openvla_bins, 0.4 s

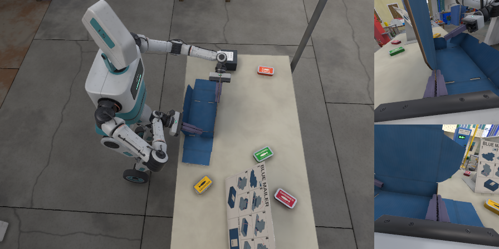R 72 39 1505, 92 29 24, -15 87 -47, 3. L 185 -147 1636, -11 99 -3, -99 -11 11, 2. Base. Camera 2208, -3 -48 -87

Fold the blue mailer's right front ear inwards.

139 138 143 136 84 151 6 128 128 128 128 128 128 0 128 128 128
